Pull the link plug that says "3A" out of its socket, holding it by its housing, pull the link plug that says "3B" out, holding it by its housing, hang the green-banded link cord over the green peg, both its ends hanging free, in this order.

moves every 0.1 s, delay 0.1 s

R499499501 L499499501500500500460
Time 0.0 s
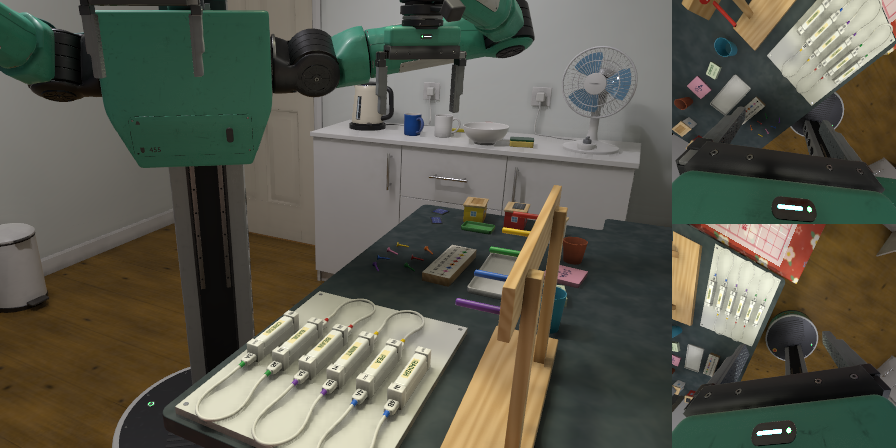C518 R441511431499600500401499487110e350470440 L534530475499600501401500487110e588496548

L495502498500501500460
L489508495500502500460e499495489
L480516489500504500460e499492481
L472524483500507500469e496486470
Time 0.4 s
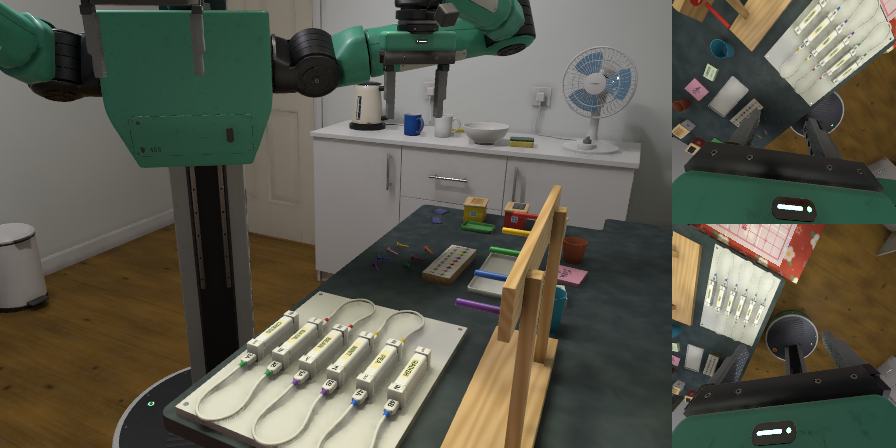C518 R441511431499600500401499488110e350470440 L531532473499600501401499489057e588495546

L466529479499508499500
L463530477499509500500
L462531477499509500500
L462532477499509500500
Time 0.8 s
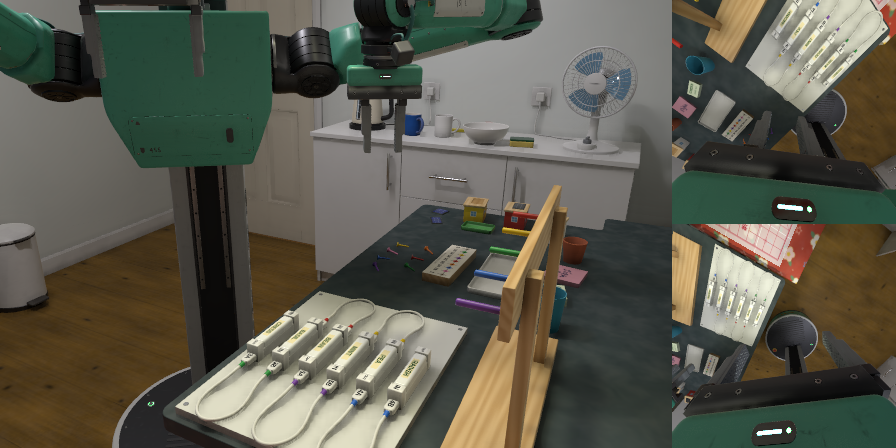C518 R441511430499600500401499488110e350470440 L516545464500600501400500501038e585487531

L463532477499509501500e479483448
L463532477499509501500e477488447
L462532477499509500500
L462532477499509500500
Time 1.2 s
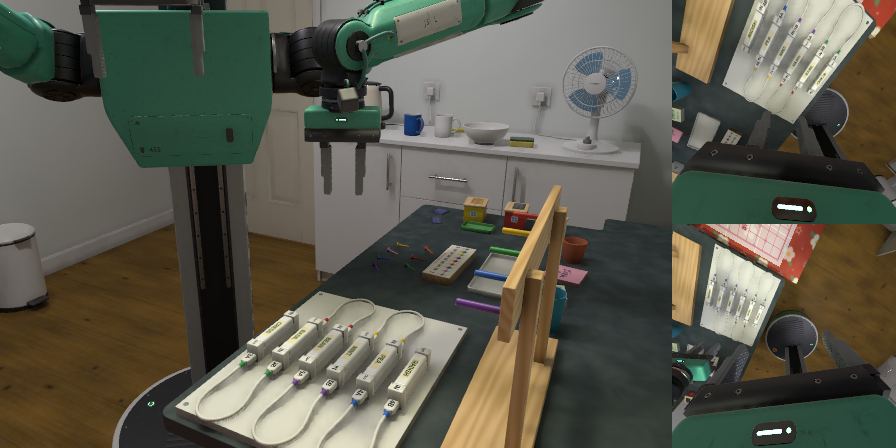C518 R441511430499600500401499487110e350470440 L501560455500600501401500514038e576480509

L462532477499508500500
L463532477499508501500e468507451
L463533477499508501500
L464533477499508500500
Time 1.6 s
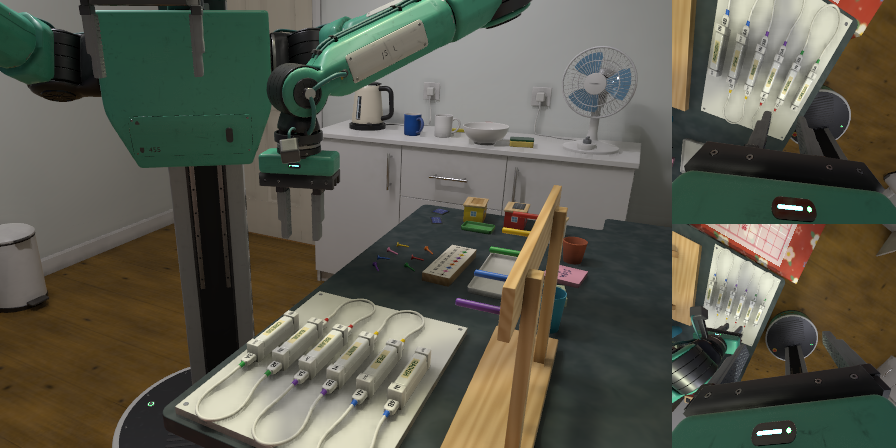C518 R441511430499600500401499487110e350470440 L485575445500600501404500527038e563481486

L464534478499507500500
L466536479499507500500
L471538481499509500500e468523468
L477540485499510500500e472524474
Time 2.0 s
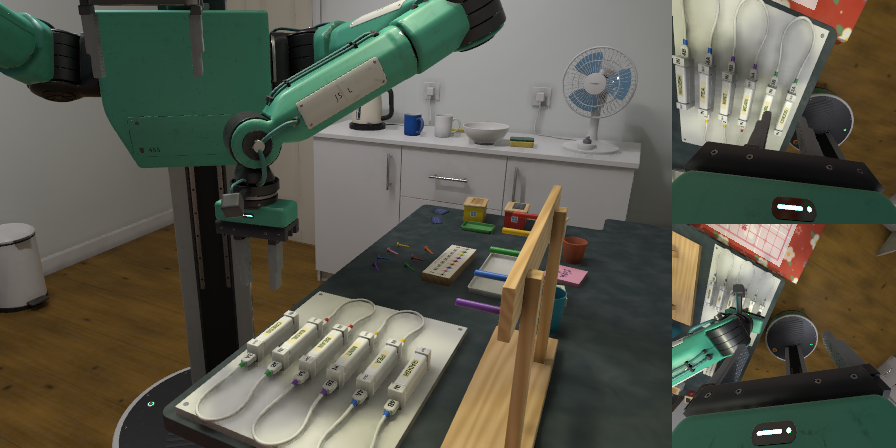C518 R441511430499600500401499487110e350470440 L470590436500600501407500537038e548490468

L484535489499509500500e479524481
L492525494499507500500e488518489
L498513498e494509495
L500505501
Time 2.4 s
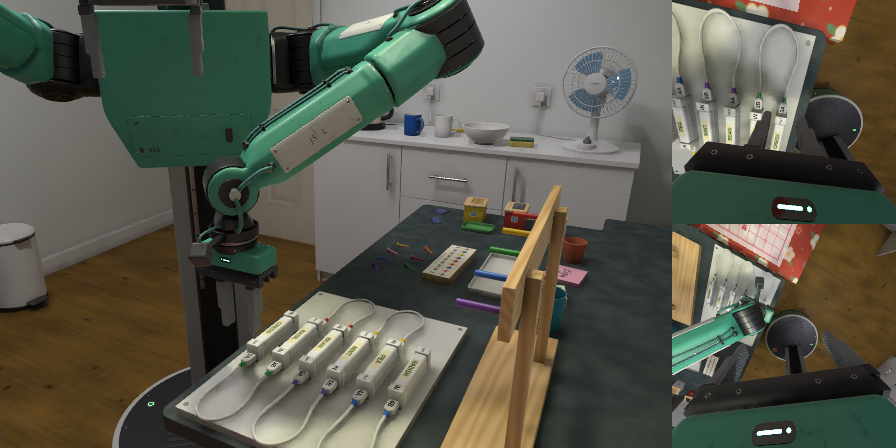C518 R441511430499600500401499487110e350470440 L464604432500600500412500548038e538498460

hold
R499499501
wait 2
L499499501500501500500
L499498501
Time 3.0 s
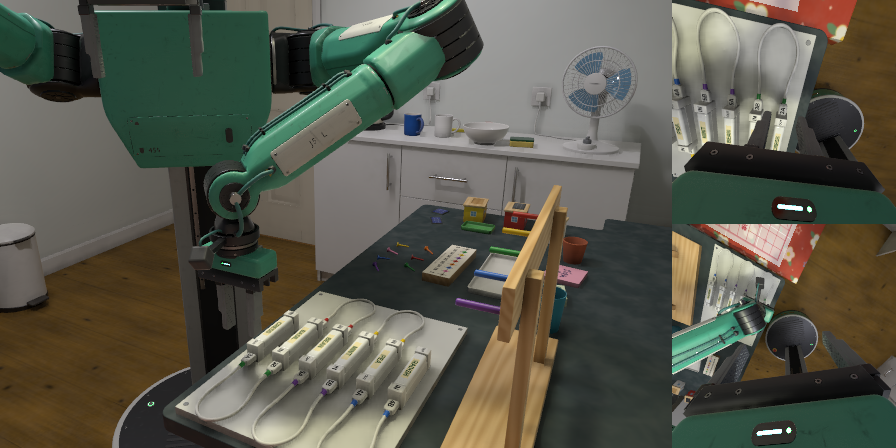C518 R441511430499600500401499488110e350470440 L464605432500600500412500548038e538499460

L500498501500500500500
hold
hold
L500500501
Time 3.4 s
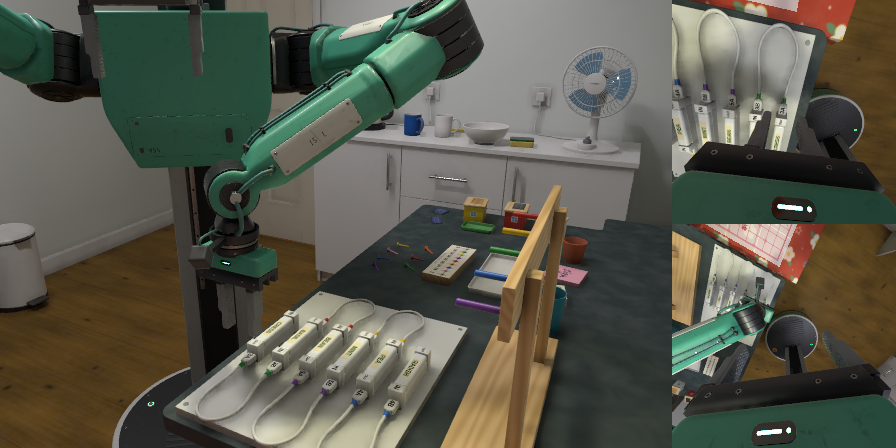C518 R441511430499600500401499487110e350470440 L464604432500600500413500549038e538499460

L500507501
L500514502
L500519502
L501521501
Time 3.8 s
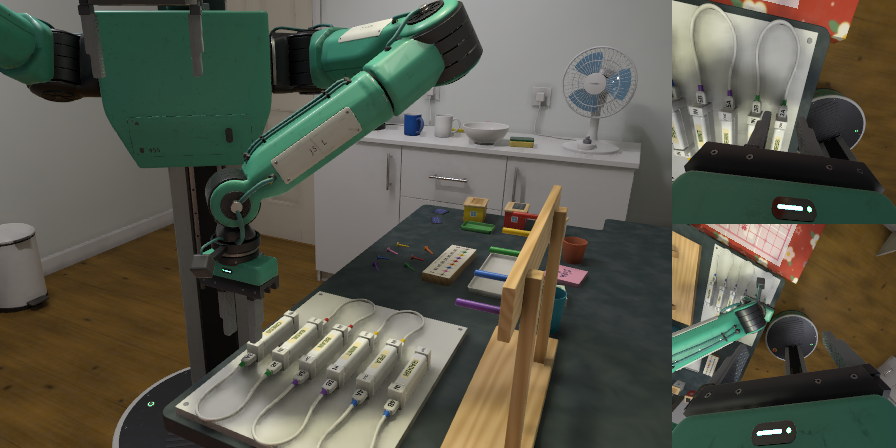C518 R441511430499600500401499487110e350470440 L464608433500600500413500549038e538501460

L500520501
L500518501e495512496
L500516501e496510497
L500513501e495509497
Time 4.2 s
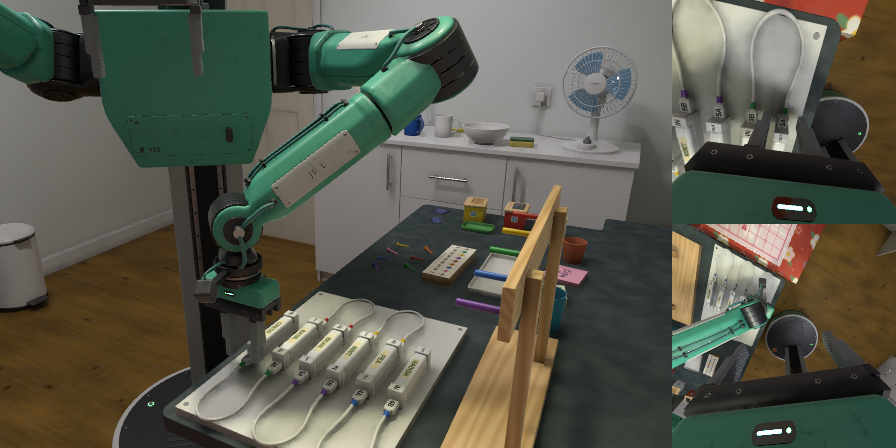C518 R441511430499600500401499487110e350470440 L465617433500600500413500549038e536507458

L500507501
hold
hold
hold
L499499501500500500462
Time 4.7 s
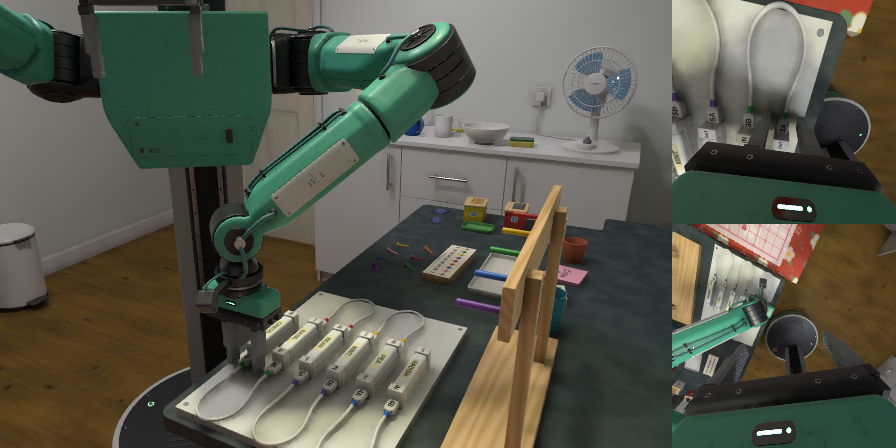C518 R441511430499600500401499487110e350470440 L465620433500600500413500549038e536509458

hold
hold
hold
hold
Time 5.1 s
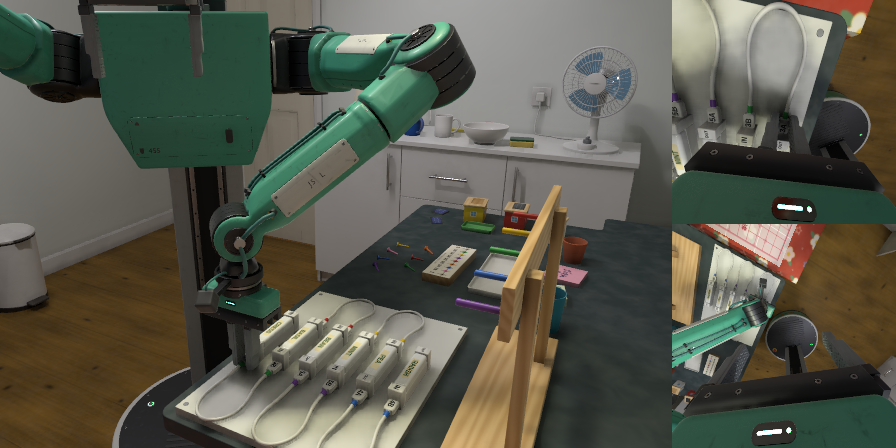C518 R441511430499600500401499487110e350470440 L465620433500600500413500549015e535509458

hold
L498499498
L496499494
L493499489
L492499486
L492499487
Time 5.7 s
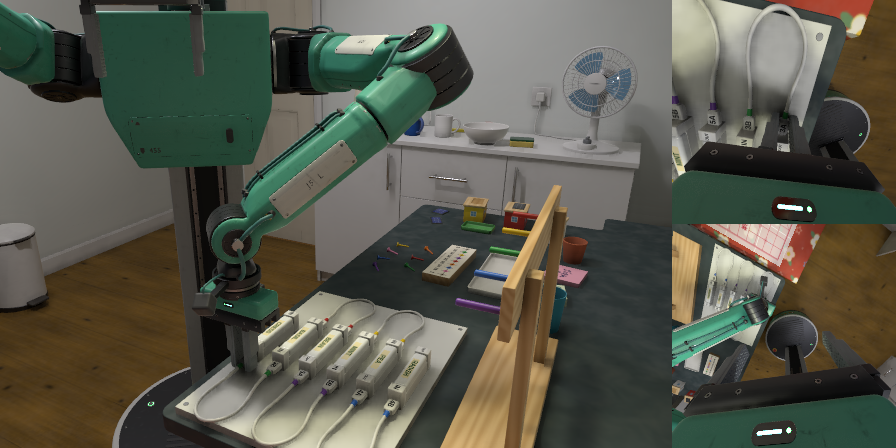C518 R441511431499600500401499487110e350470440 L464620431500600501413500549015e534509457

L494501491
L497501494
hold
L499499500
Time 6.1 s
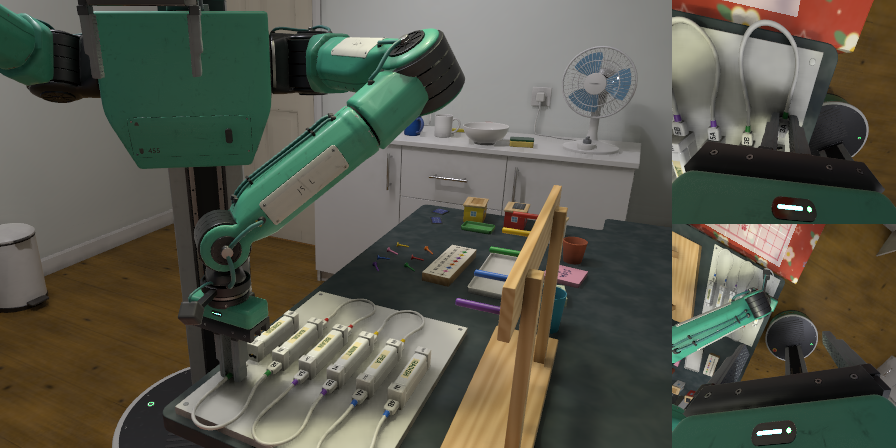C518 R440511430499600500401499488110e350470440 L461621426500600500413500549015e531511455

hold
hold
L500499501500500500523
hold
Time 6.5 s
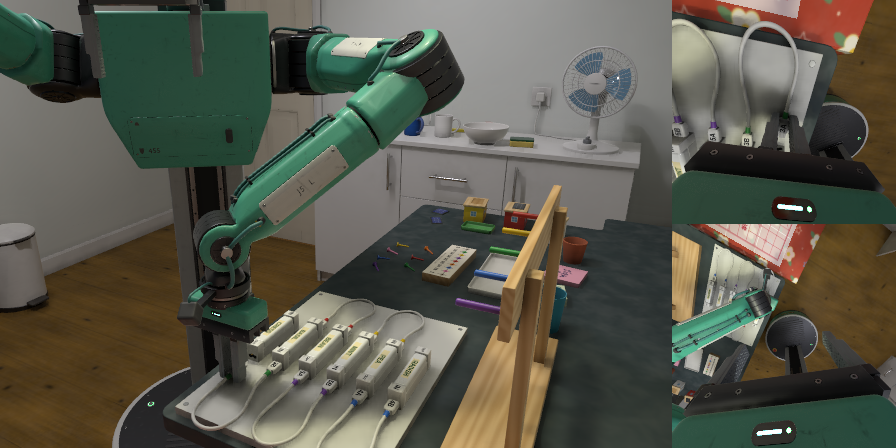C518 R441511430499600500401499487110e350470440 L461621426500600500413500549015e531511455

hold
hold
hold
L500493501
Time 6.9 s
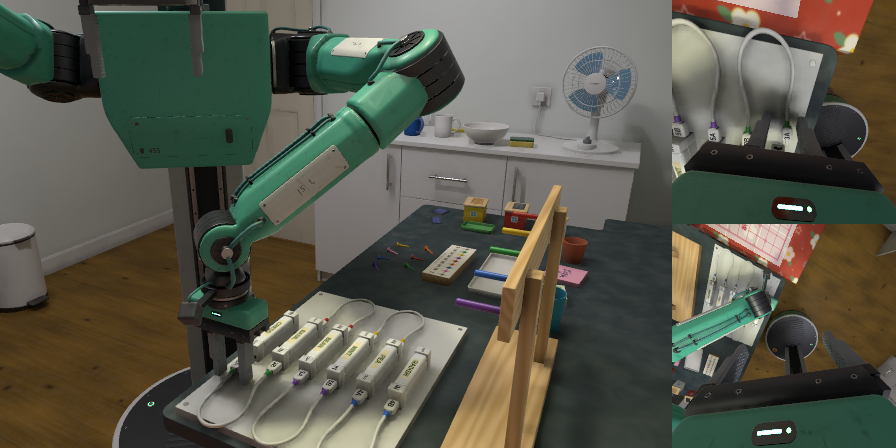C518 R441511430499600500401499487110e350470440 L461621426500600500413500549038e531511455

L501484501
L507479501
L516480502e516486509
L525487501e519490511
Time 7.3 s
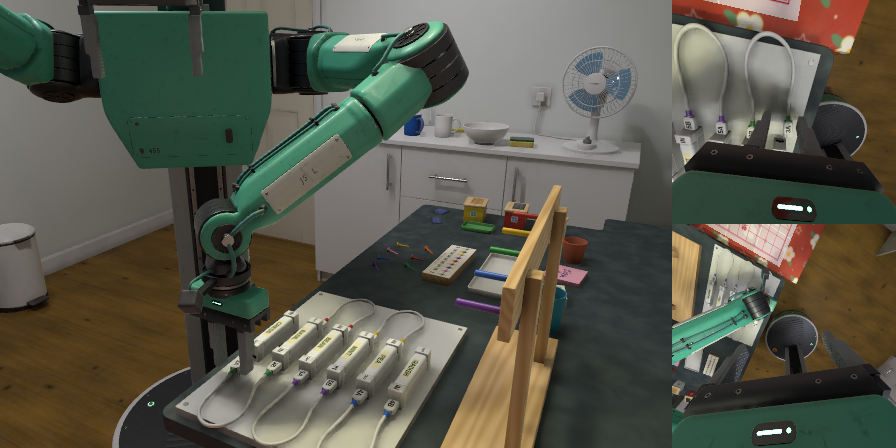C518 R440511430499600500401500487110e350470440 L462615426500600500413500549038e534508457

L529497501e520495512
L525507502
L516513503e511514506
L508516503e510523505
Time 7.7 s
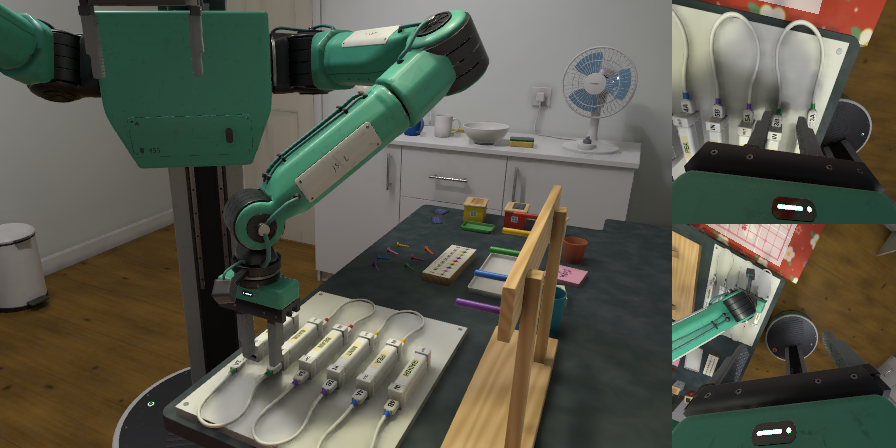C518 R441511430499600500401499488110e350470440 L473614426500600500413500549038e542505461

L503516503e505523502
L501510502
hold
hold
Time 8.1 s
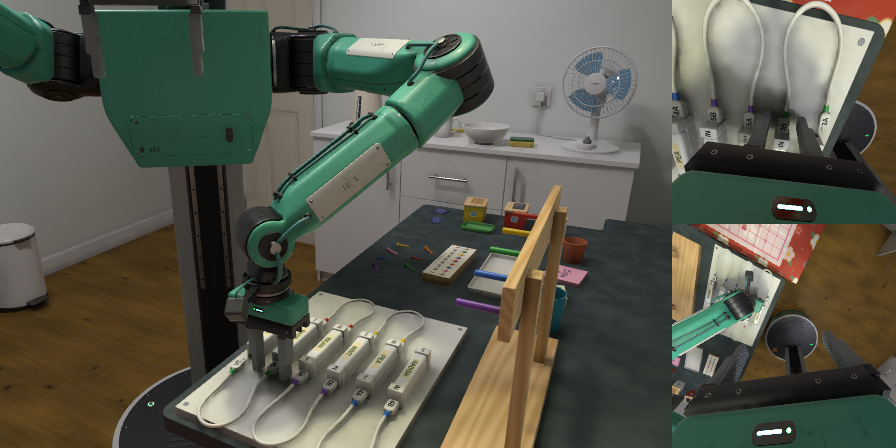C518 R441511430499600500401499487110e350470440 L475620427500600500413500549038e544512463

hold
L499499501500500500462
hold
hold
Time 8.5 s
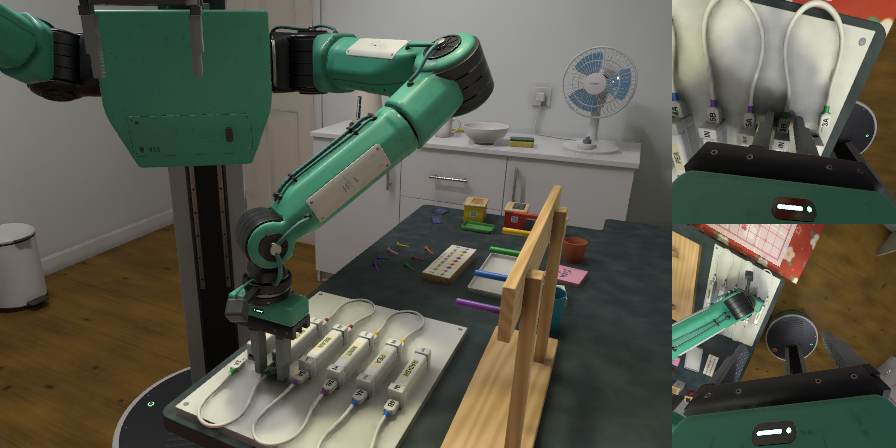C518 R441511430499600500401499487110e350470440 L475620427500600500413500549019e544512463

hold
L499499499
L497499495
L494499490
L492499486
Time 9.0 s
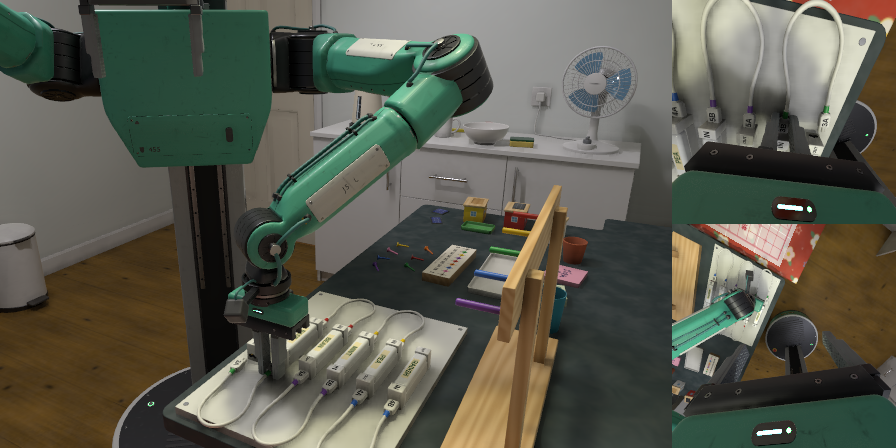C518 R441511431499600500401499487110e350470440 L475620427500600501413500549015e544513462

L491499485
L493500490
L496501494499499500500
L498500498
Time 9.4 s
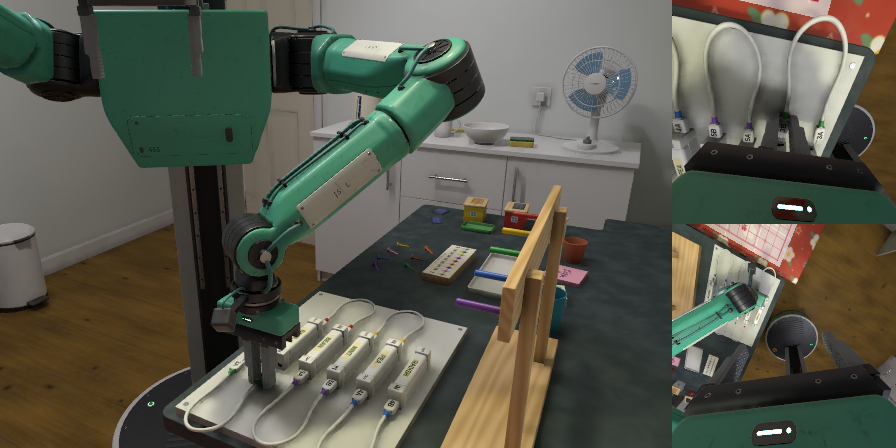C518 R440511430499600501401499488110e350470440 L472620421500600500413500549015e540514460

hold
hold
hold
L499500501500500500511
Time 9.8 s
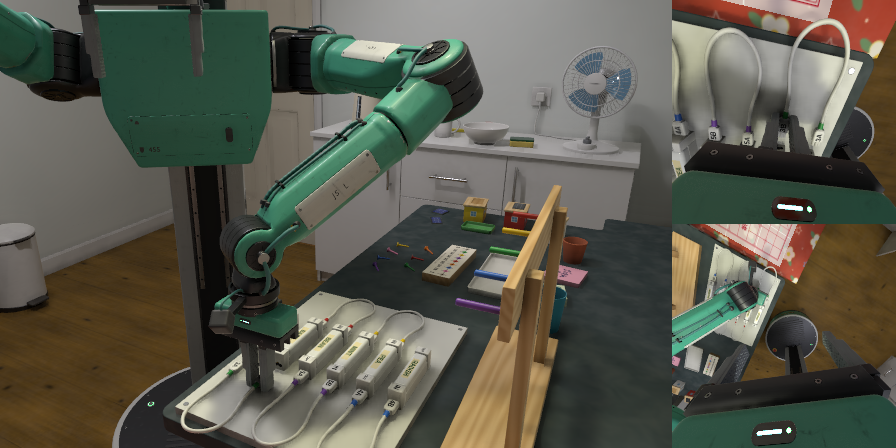C518 R441511430499600500401499487110e350470440 L471621420500600500412500548015e540514460

hold
L500499501
hold
L500495501
L499486501
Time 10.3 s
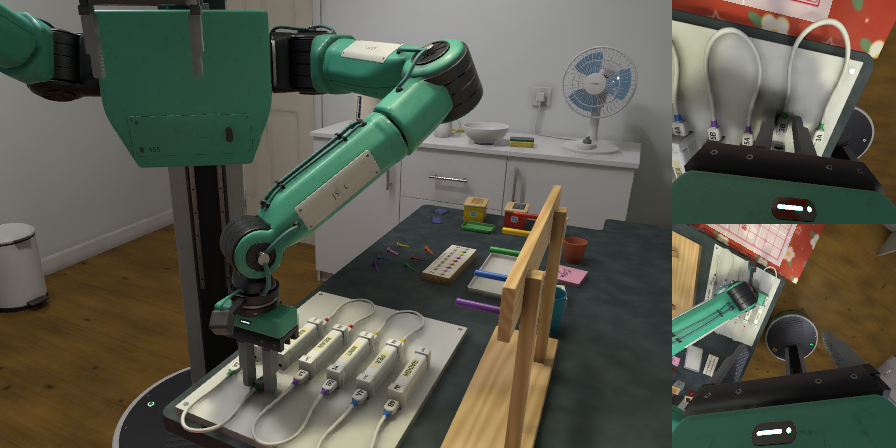C518 R441511430499600500401499487110e350470440 L471621420500600500412500548026e540514460

Re501503499 L499479500500495500500e501488501
L498478499500483500500e500488500
L495481496500472500500e498492499
L488488488500467500500e488497493
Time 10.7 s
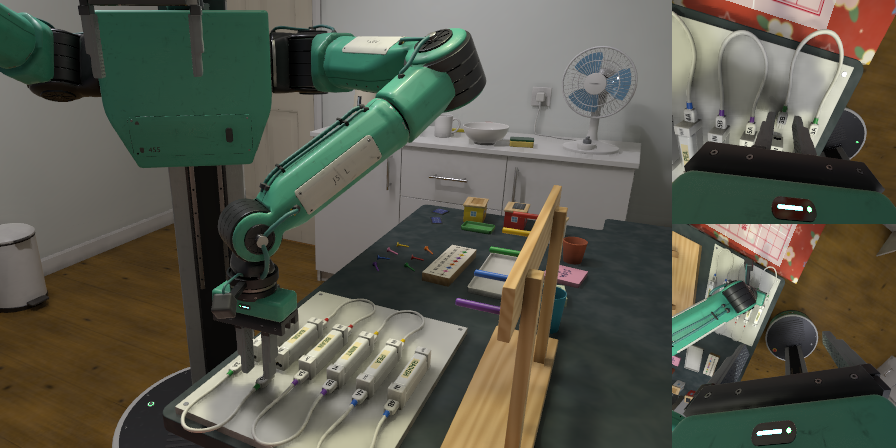C518 R441511430499600500401499487110e350470440 L471614420500600500407500538026e541510460

L483494482500465500500e481503489
L480497478500465500500e478505488
L478499478500465501500e475507487
L478500478500465501500e473507487
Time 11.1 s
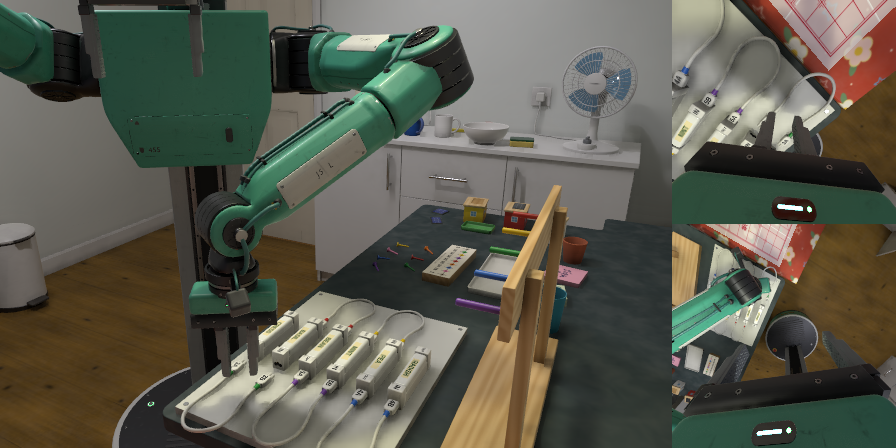C518 R441511430499600500401499488110e350470440 L465611413500600500401500487026e534510457

L479500478500464500500
L479500478500464500500
L480500479499466500500
L484499483499471500500
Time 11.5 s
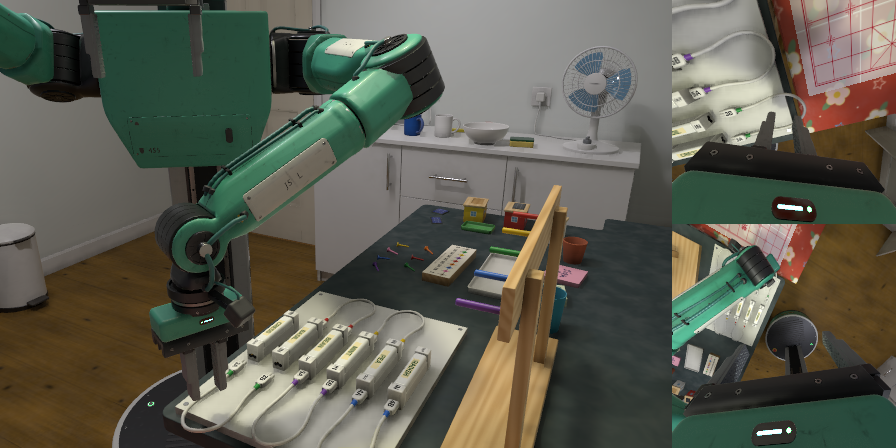C518 R440511430499600500401499487110e350470440 L455611403500600501421501438026e522513452

L489499488499479500500e482505494
L494499495499490500500e490502497
L498499499e496502499
L501500501500500500500e499503500
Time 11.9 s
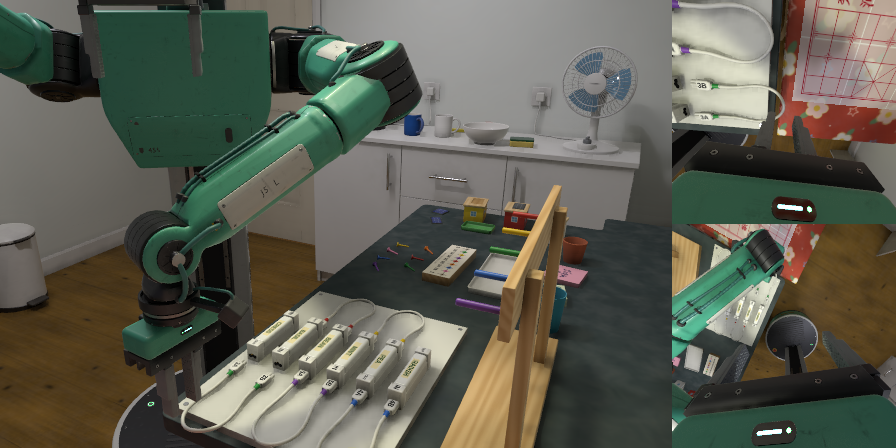C518 R440511430499600500401499487110e350470440 L450611397500600500444500417026e515514450

Le499503500
hold
L500501501500500500494
L501508502
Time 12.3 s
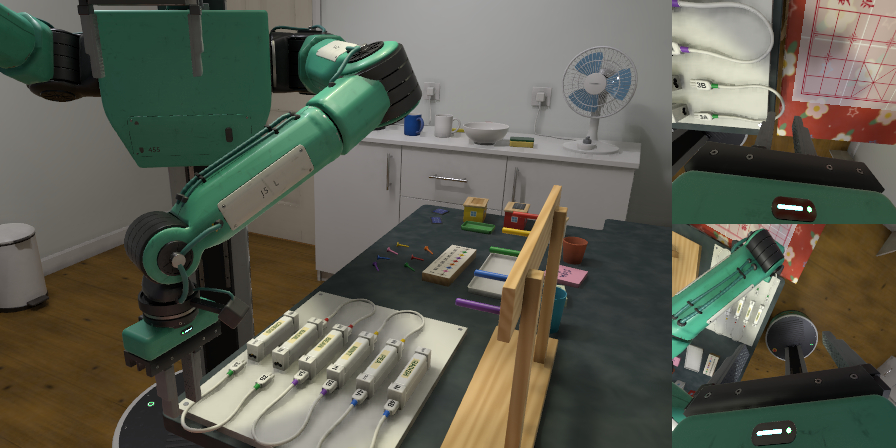C518 R440511430499600500401499488110e350470440 L450611397500600500445500417026e515514450

L501514503500501500500
L501517502
L501516501
L500515502e494509499
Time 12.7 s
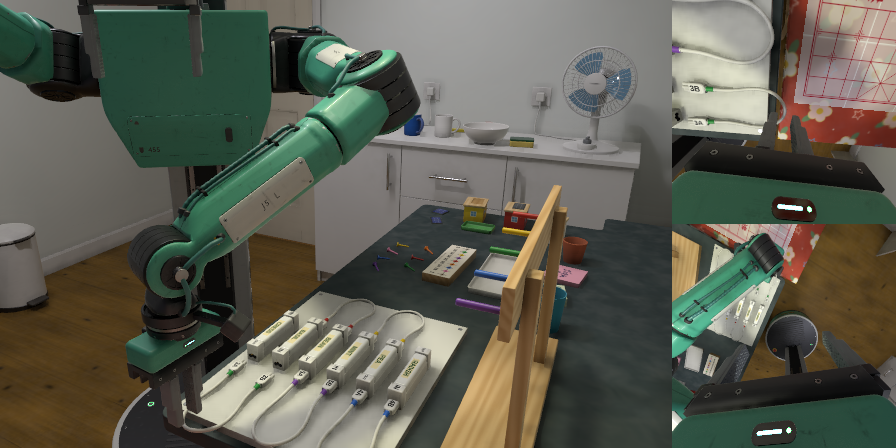C518 R440511430499600500401499488110e350470440 L450617397500600501444501417020e515518450

L499510501
L499504501
hold
hold
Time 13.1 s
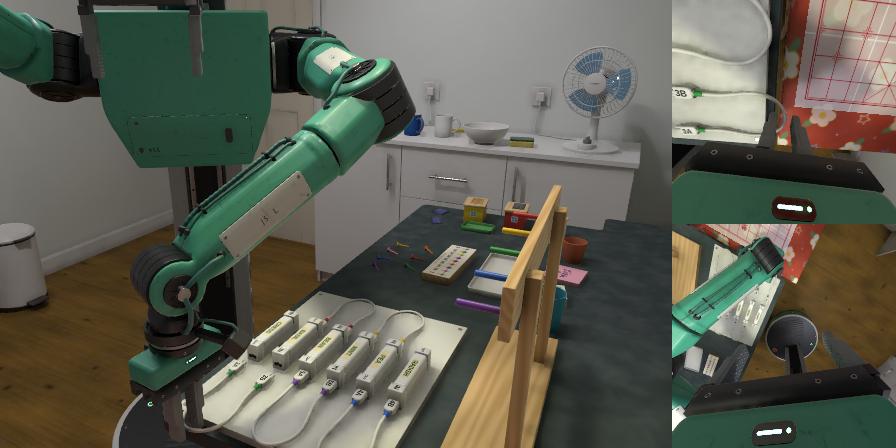C518 R440511430499600500401500487110e350470440 L450622397500600500444500417020e513520449

L501499501499500500480
hold
hold
hold
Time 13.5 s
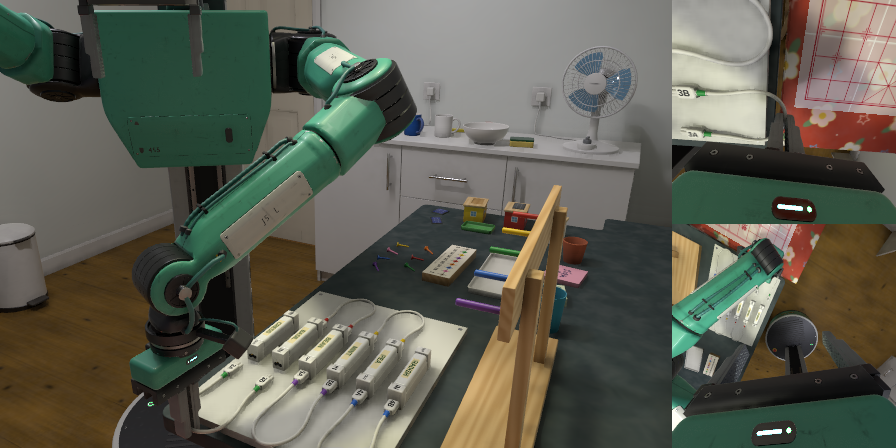C518 R440511430499600500401499487110e350470440 L450622398500600500444500417004e514520449

hold
L500492502
L500482502
L501470504
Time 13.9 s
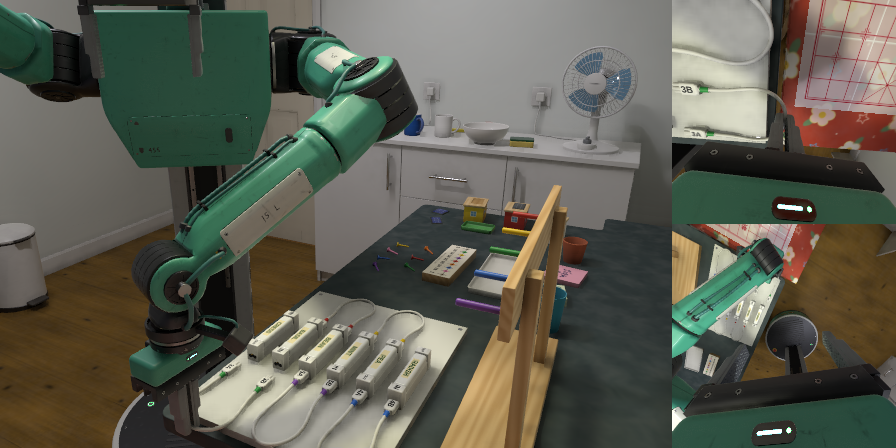C518 R440511430499600500401500487110e350470440 L450620398500600500444500417004e514520450

L503460505
L504455507e512472504
L505454509501501500500e512472505
L506454512501503500500e514472507
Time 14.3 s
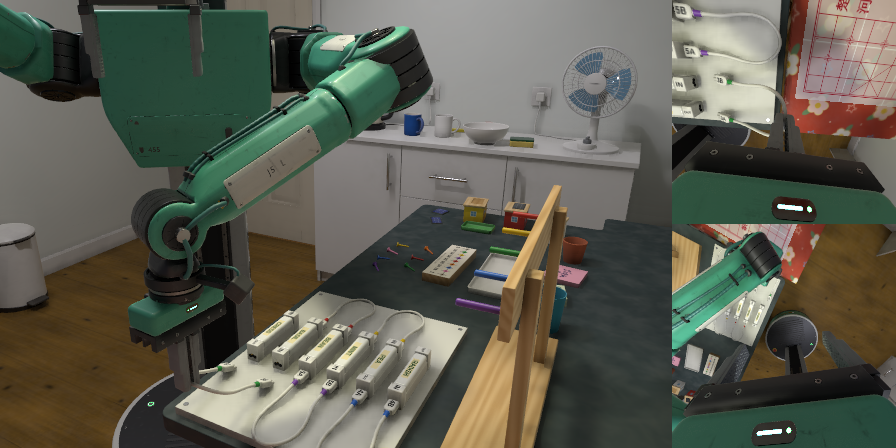C518 R440511430499600500401499487110e350470440 L452603400500600499444500417004e519510451

L507454514501507500500e514473508
L510453518500513499500
L513453523500520498500
L520456525501523497500
